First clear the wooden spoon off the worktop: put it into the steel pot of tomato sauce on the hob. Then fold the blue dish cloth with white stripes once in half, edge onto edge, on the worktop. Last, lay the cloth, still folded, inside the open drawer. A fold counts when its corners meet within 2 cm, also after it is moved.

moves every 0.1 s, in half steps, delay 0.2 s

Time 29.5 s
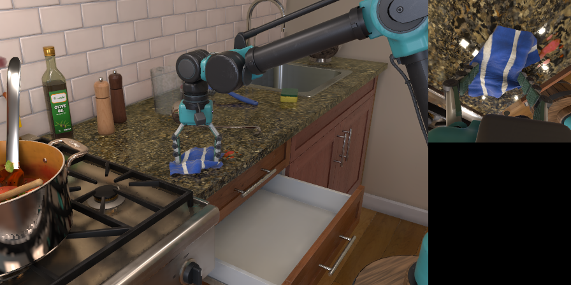C524 R489624508501600500599499490091

R514500478500538500500
R514500478500538500500
R518500476500538500500
R524500475500536500500
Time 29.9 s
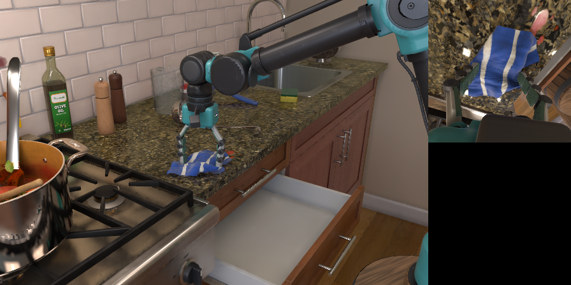C524 R492624504500600500593500462090

R533500470498524500500
R543500465498512500500
R545500465498504498500
R543498467497502494500
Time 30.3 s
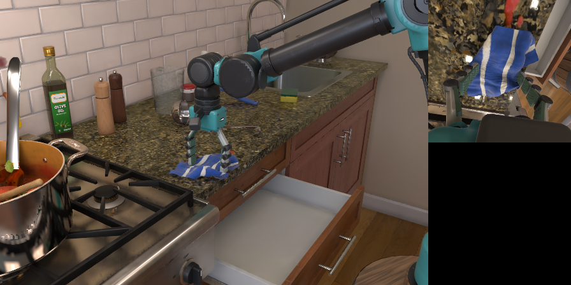C524 R497624498500600500582500443090

R539496470495500492500
R537496472495500492500
R535496474495500494500
R528498479495500494500
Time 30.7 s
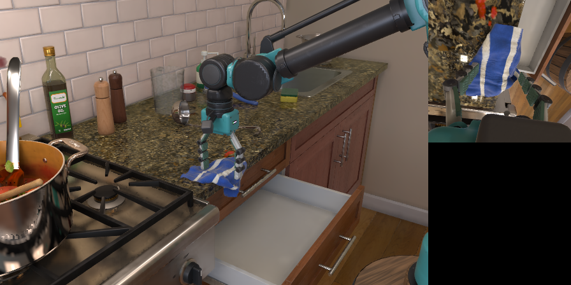C524 R506624492503600498582497442091

R517498486
hold
hold
hold
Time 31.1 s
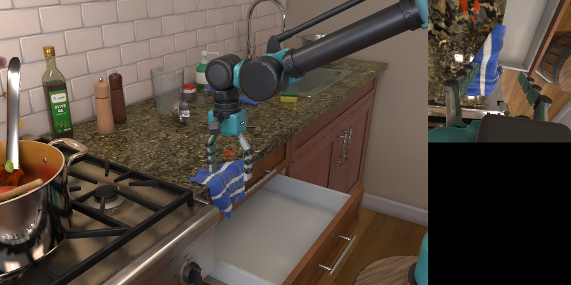C524 R510624488505600497582494442091

hold
R500500500
R493500507
R483500512
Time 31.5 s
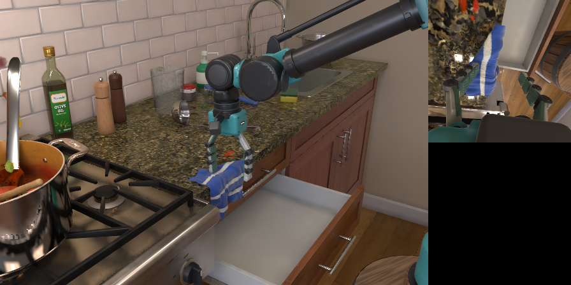C524 R510624488506600496582493442091

R474500517
R470498521
R466498524
R466498524
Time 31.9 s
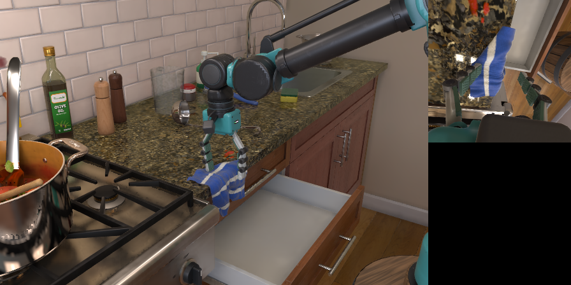C524 R507624490506600496581493442090

R466498522
R468498521
R468498523
R466498524
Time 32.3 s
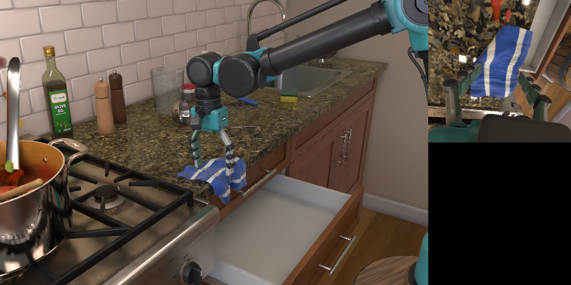C524 R498624496506600496581493442090

R466500524
R468500523500500502500
R468500523503500506500
R468502521505500508500
